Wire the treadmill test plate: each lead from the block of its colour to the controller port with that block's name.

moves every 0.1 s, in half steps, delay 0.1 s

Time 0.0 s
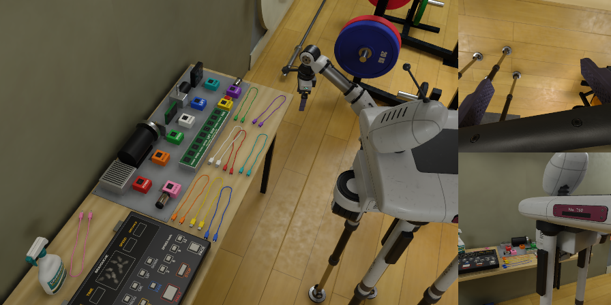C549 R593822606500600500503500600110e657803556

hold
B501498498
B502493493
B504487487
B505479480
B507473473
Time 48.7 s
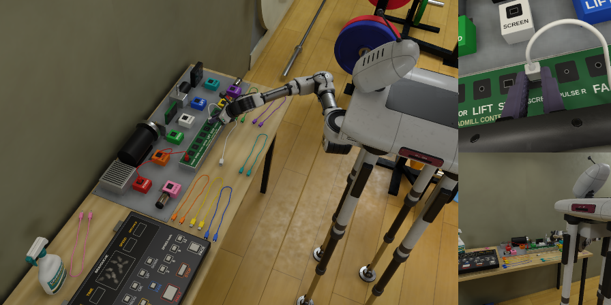C549 R498877628434570527538500592017e622827641

R500530500498500494500
R500536500498500492500
hold
hold
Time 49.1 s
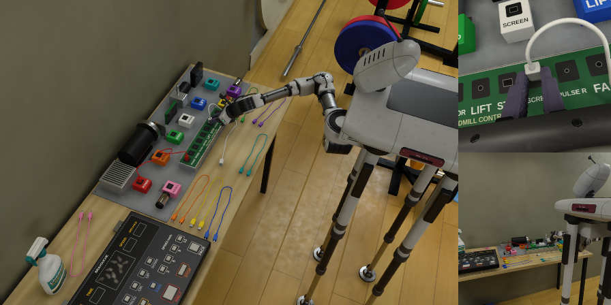C549 R498878628434570528538499593017e622828641

R497514503
R499506502497500497500
R499502502498500499500
R498500501500500500500
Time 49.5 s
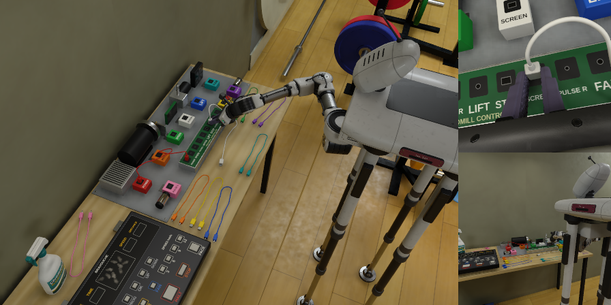C549 R498879628435571527538500593017e621828641

R498498501
hold
hold
hold
R499496502
hold
hold
R498496501500500500510
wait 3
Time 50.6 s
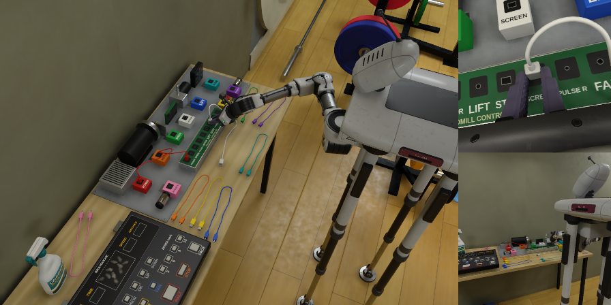C549 R498879628435571527538500593017e622828641

hold
hold
hold
hold
R517480493
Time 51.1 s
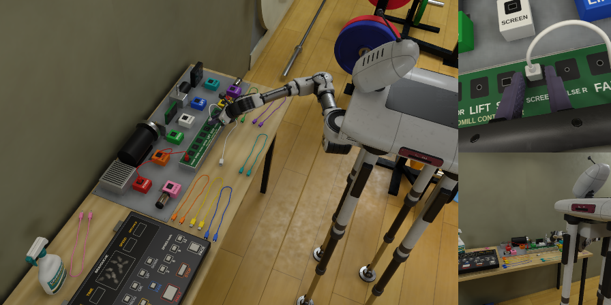C549 R498879628435571527538500593027e621828641

R534460482500502500500e528468502
R542450467499506496500
R539458453494512487500
R527474450486524475500
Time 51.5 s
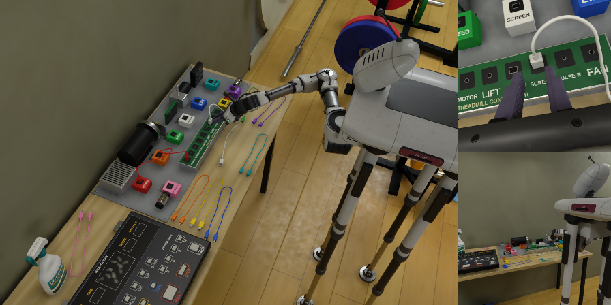C549 R505871624437572528540500592027e625823641

R520488455481534464500
R512496457475542457500e404458486
R509498460469546457500e405470482
R508498462465548458500e415488481
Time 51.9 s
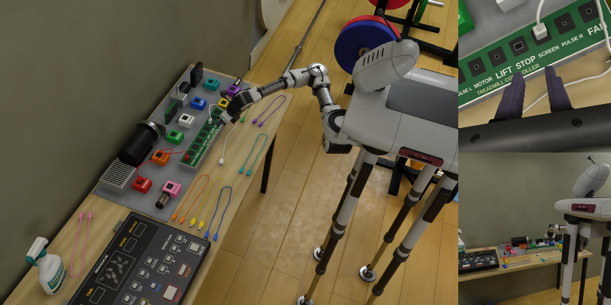C549 R508869614464589528561500579027e612815640

R506500465462546461500e428502481
R505502465458546464500e441516484
R505502465456546469500e459522489
R505506465452548472500
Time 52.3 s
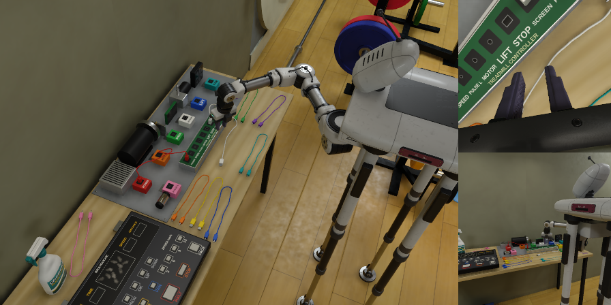C549 R509869607494600508584500555027e597815637

R505506467452548477500
R505508467451546481500
R505508467447546484500
R506510465447546488500e529562508
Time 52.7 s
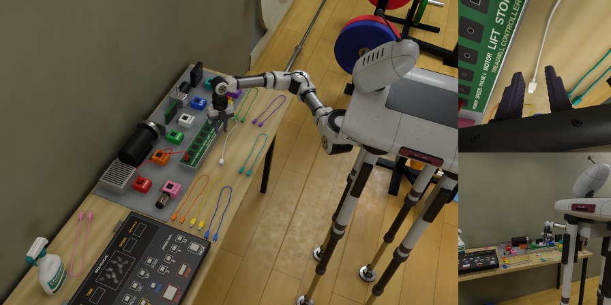C549 R510870600506596473597501525027e594823636

R506512463446546493500e546570509
R505516459449544498500e554578507
R505522459454540501500e557584502
R506530457466530504500e551574498
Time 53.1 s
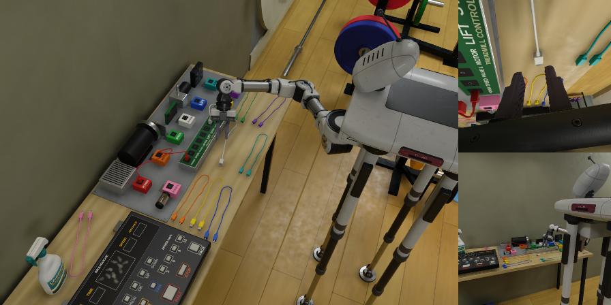C549 R511873593496580440600500493027e601837637

R505536461478520504500
R505526474
R501512489496502501500
hold
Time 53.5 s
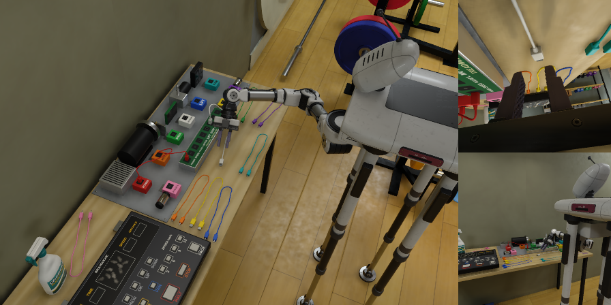C549 R512878586486571431598501481027e609849637

hold
hold
R500512477502498499500
R500526456502494499500
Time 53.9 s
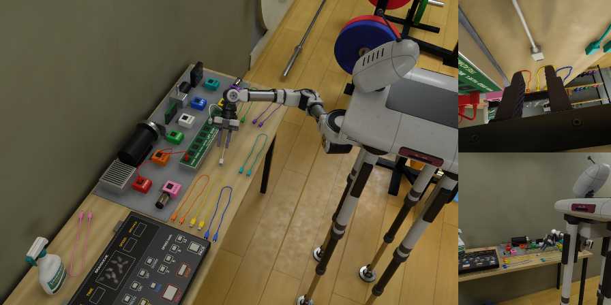C549 R512878586486571431598501481027e609849636

R500538448499492498500
R498542459
R498542471500498500500
R498534486
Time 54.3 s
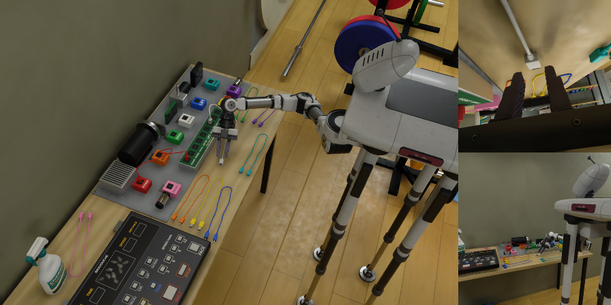C549 R512886577490571430599500485027e606853635

R499520496
R500508500
hold
R500500500500500500473
hold
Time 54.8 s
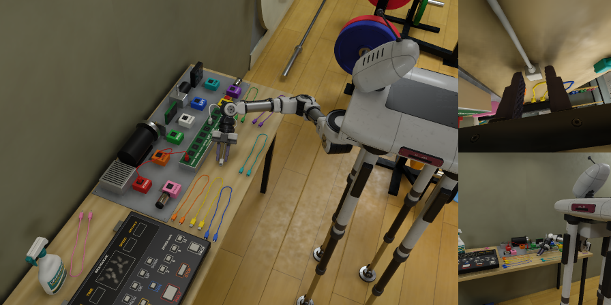C549 R511890576490571430599500485027e606855634

hold
hold
hold
hold
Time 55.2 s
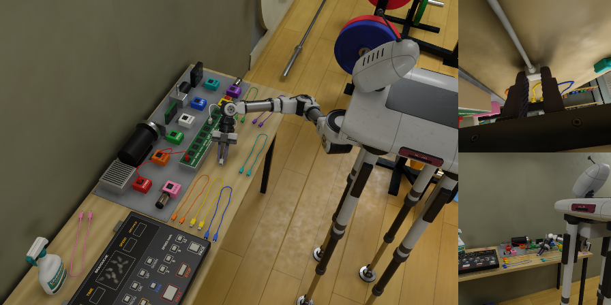C549 R511890576490571430599500485017e606855634

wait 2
R501474502500498500500e496478507
R500446506504496499500
R497422518510492499500
R494416531518484499500
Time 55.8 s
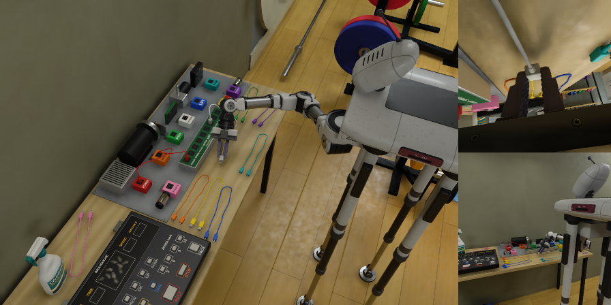C549 R511883577491572432599500487017e605851635

R489412547527476499500
R488414558533472499500e451398502
R485418565538468502500e451390496
R482424568543464504500
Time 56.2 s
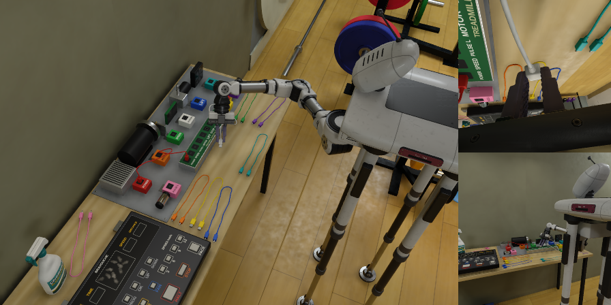C549 R510866586502584446600500503017e597835636

R475432565546460508500
R467440566549460511500
R459450566548458515500
R450460564547458520500
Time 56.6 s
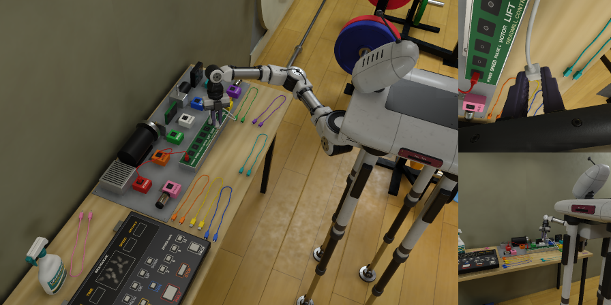C549 R504852600507597477595500530017e587816633

R445470562547458524500e485448484
R443478560545458526500e495456489
R440486559544456531500e503472497
R435494556541456534500e514490504
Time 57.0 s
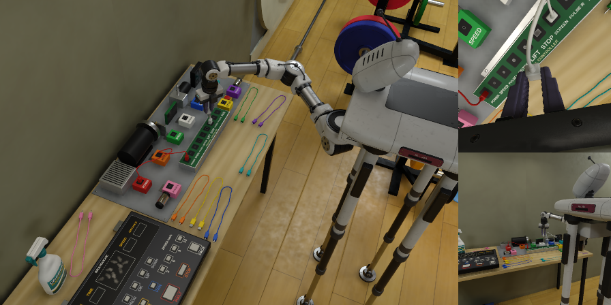C549 R494846612494599509582500557017e583805629

R433500557538458537500e522502512
R434504559534458538500e530512518
R434518561530460539500
R434532561526462538500
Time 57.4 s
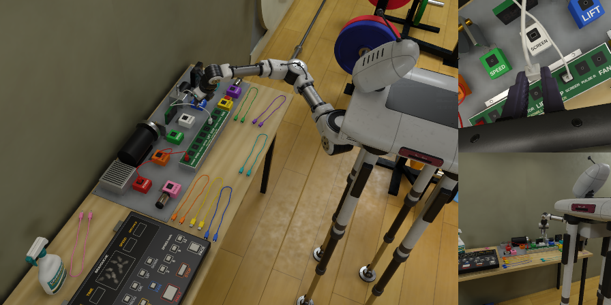C549 R481845624466590528562499579017e586804631

R442554552519466536500
R453570545516470533500e534574523
R469586528512476526500e530572518
R481588514507484519500e522564512
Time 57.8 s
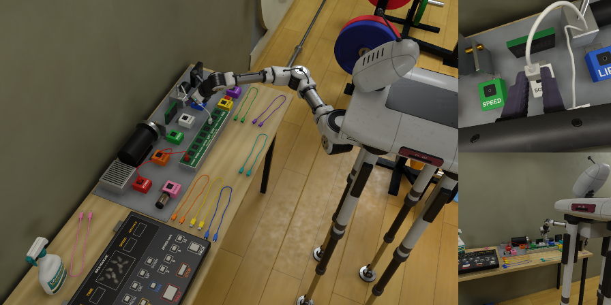C549 R470856635440575529543499590017e592816635

R489584505e509556504
R495570504e504542501
R496540501498500501500
R499516498
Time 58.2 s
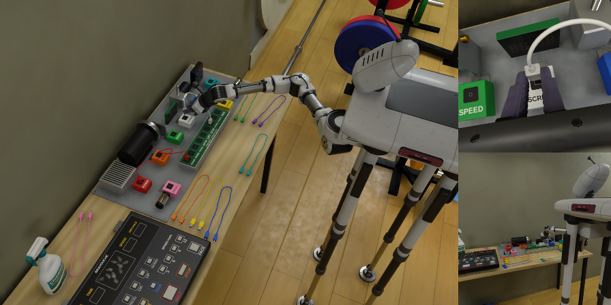C549 R468871636435571528538499592017e595827636

hold
hold
hold
R500508500
R500516500
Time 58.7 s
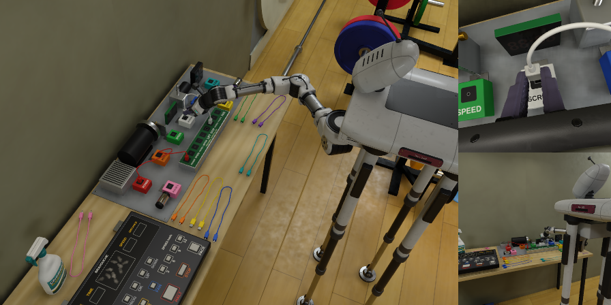C549 R468872636435571527538500592017e595828636

R500522500
R500520500
R500518500
R500514500
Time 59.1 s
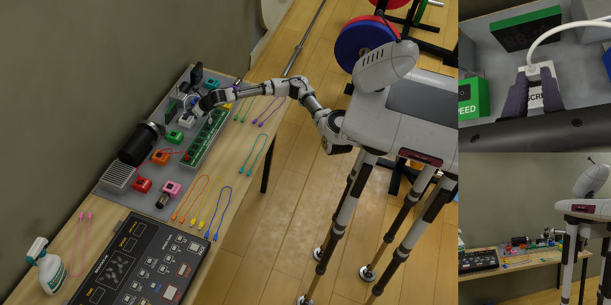C549 R468876636435571527538500592017e595830636

R500510500
hold
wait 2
R500514500
R500524500499500496500
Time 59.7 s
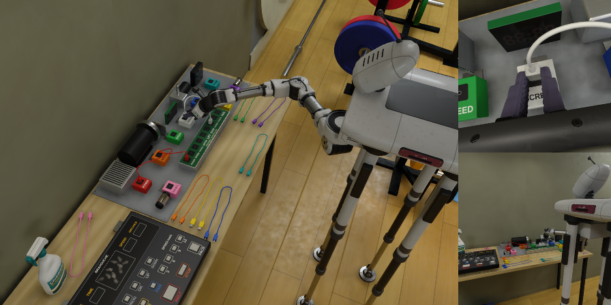C549 R468877636434570527538500592017e595831636

R498530501498500494500
R498530501e491498496
R498530501498500494500e495500497
R500520500
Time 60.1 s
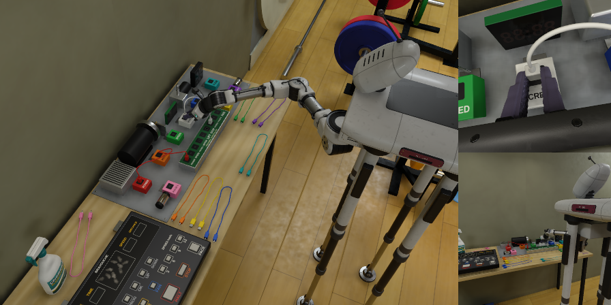C549 R467879636435571527538500592017e594832636

R500514500497500497500
R500506500498500499500
R500502500
R500498500500500500500
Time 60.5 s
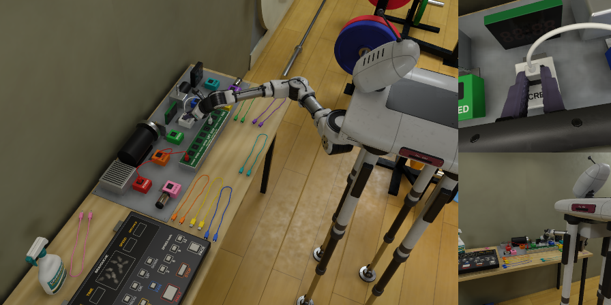C549 R468879636435571527538500592017e594832636

hold
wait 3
R500498500500500500510
hold
hold
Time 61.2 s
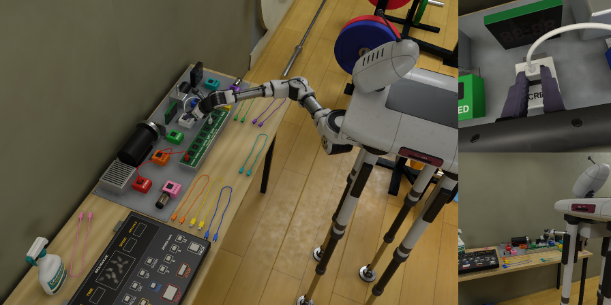C549 R467879636435571527538500592017e594832636

hold
hold
hold
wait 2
R517478493500500500495
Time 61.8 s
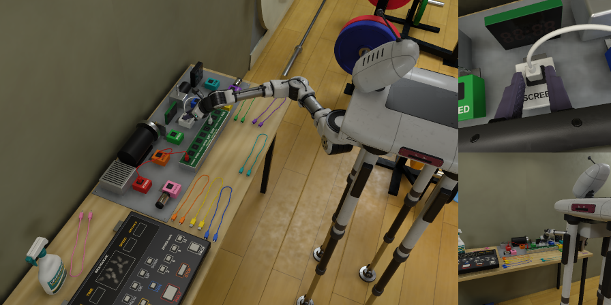C549 R467879636435571527538500592027e594832636

R535454486
R545428483499504496500e533454513
R544420485495510491500
R532414489491520482500e488424495
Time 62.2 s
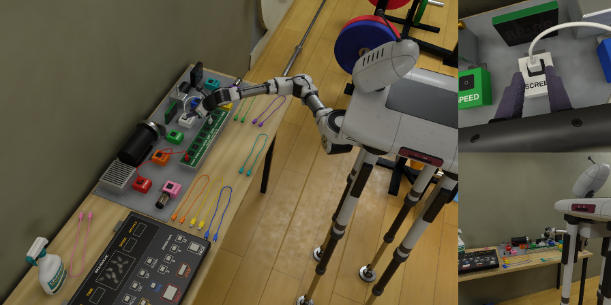C549 R473871634435571528539500592027e599827638

R526414497486530473500
R535424506480538466500
R551440518474544462500
R562460528470546463500
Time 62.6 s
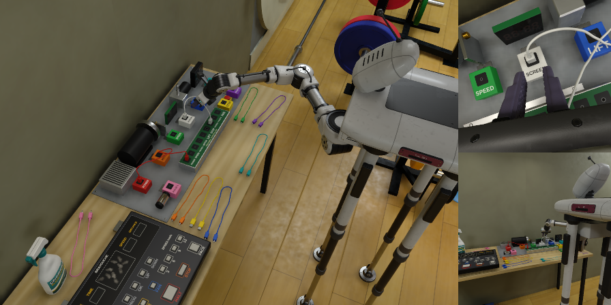C549 R480855632453583531555500583022e595813636

R568476532467548464500
R568490534463548467500e490482493
R566496535459548468500
R564498534459546472500
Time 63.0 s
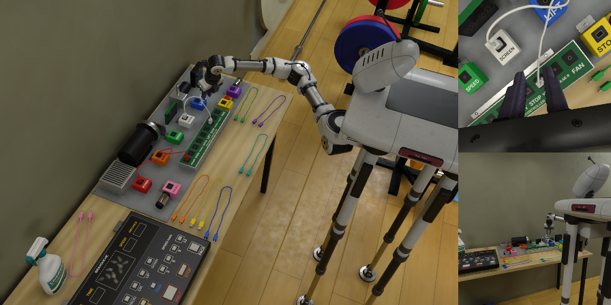C549 R493849638484597520579501561022e591807634

R561504532458546477500
R559508533457546481500
R559516533456546484500e517516510
R557522531455544488500e529512513
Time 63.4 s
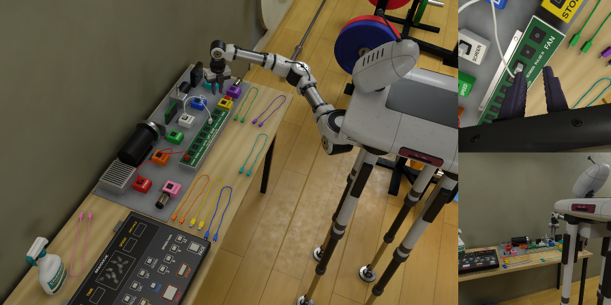C549 R506849644502600492595501532022e592810634

R556526529456544492500
R553532526457542496500
R549542525458540498500
R547550524461538501500
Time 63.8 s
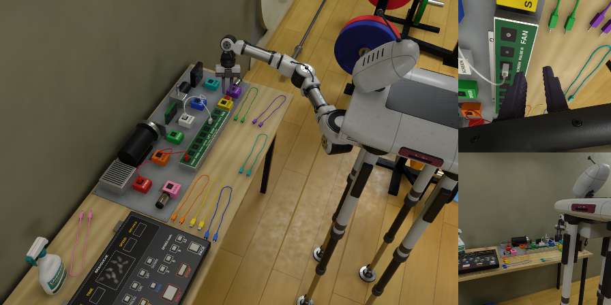C549 R517854650500592461600501502022e599815637

R542558523462538505500
R537566520466534506500e557564510
R532572518471530506500
R529574514479520506500
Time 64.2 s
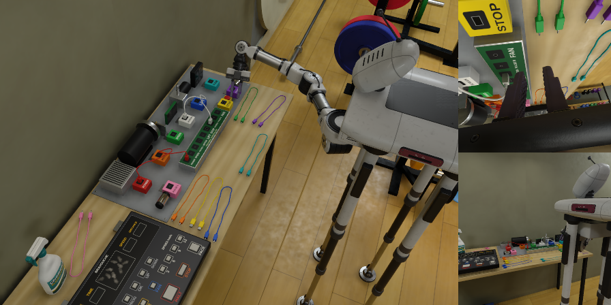C549 R526865655485578440597500476022e609829640

R527568513487512504500
R517544508494506502500
hold
hold
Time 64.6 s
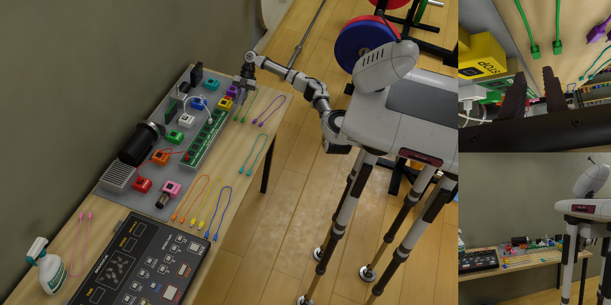C549 R531878657476571433594500466022e616839640

hold
R493512477
R489526455500498500500
R486538446
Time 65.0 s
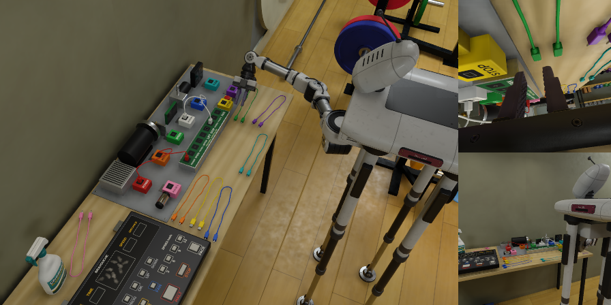C549 R531879656475571434594500465022e617840640

R487540456e511522495
R492540473
R498534486
R501524496
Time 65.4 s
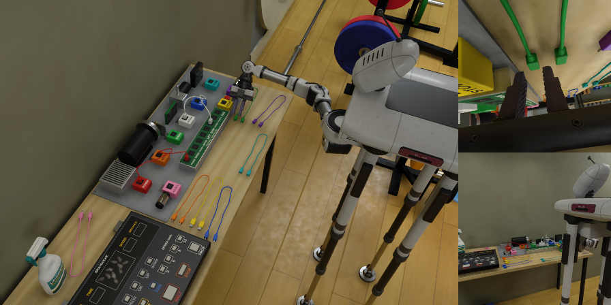C549 R528887647476571434594500466022e619844639

R499510498
hold
R500498500500500500478
hold
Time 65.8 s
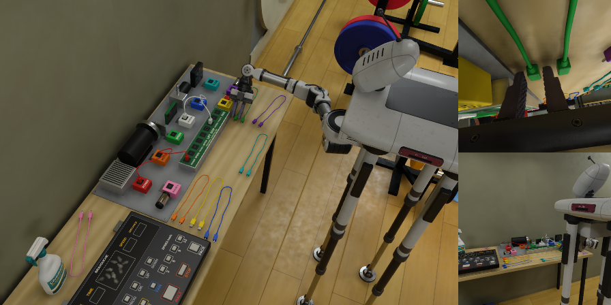C549 R528890646476571433594500466022e619846638

hold
hold
hold
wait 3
R499474496502498499500
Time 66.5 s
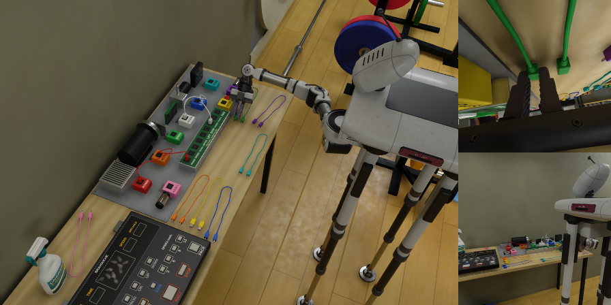C549 R528889647476571433594500466013e619846638

R497446490506496498500
R495432468513488496500
R493436446519478494500e496448509
R488448429527470494500e486444508
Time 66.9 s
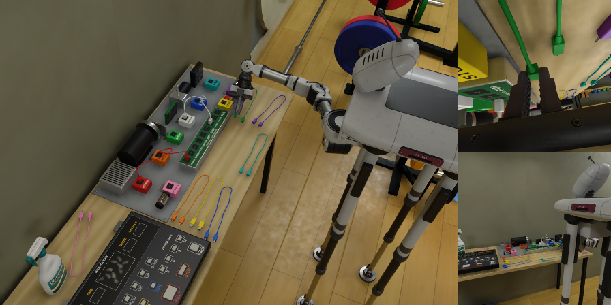C549 R528881644479574436595500469013e620842639

R488456422534466494500e479442506
R487466420536464496500e471446502
R487470420539462497500e465442500
R486476423540460501500e466442497
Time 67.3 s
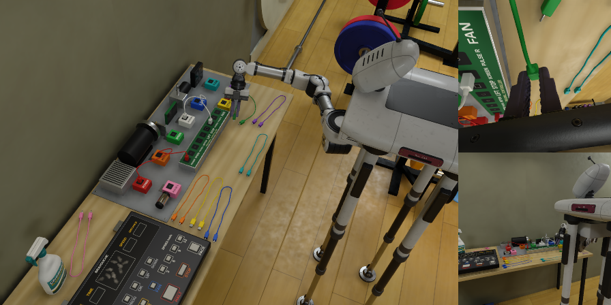C549 R525872629496587451600500492013e616831641

R487478425541460505500
R485476427540460507500
R483478428540460509500
R479480427541458513500
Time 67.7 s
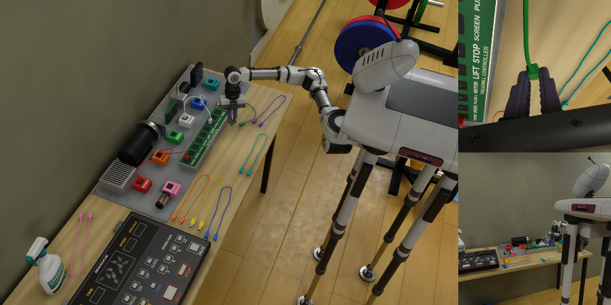C549 R522867614504597478598500519013e609820640

R476482426540458516500
R471482427539456520500e455448480
R464484427540456524500e452450477
R457486429539454528500e451458475
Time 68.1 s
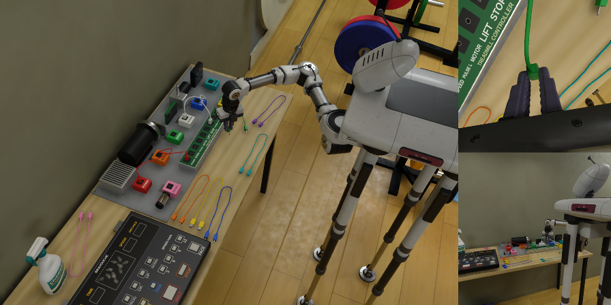C549 R517863599496600507588500547013e599810637

R448490434538452531500
R435494442535452536500
R427496448532452539500
R418504455526452540500e468502484
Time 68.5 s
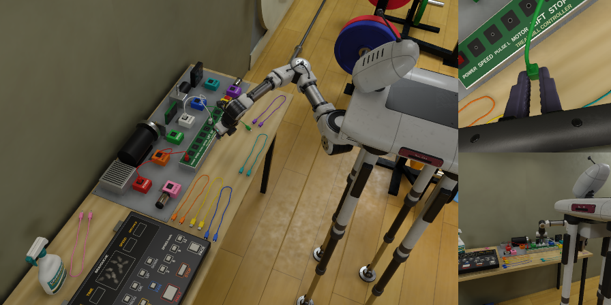C549 R506861586470591528568500573013e589804632

R412512463522456539500e471512487
R412526476516466533500e470526490
R418538489511476524500
R432548503506486513500
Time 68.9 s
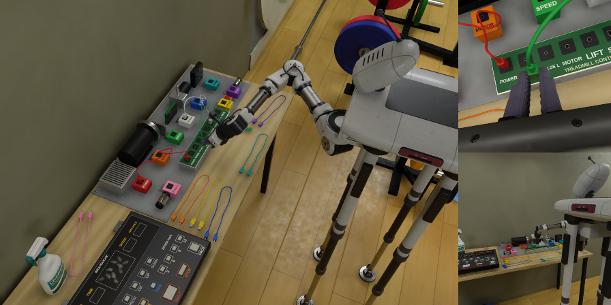C549 R489863578440575529544500590013e583806629

R449548513
R470532513
hold
hold
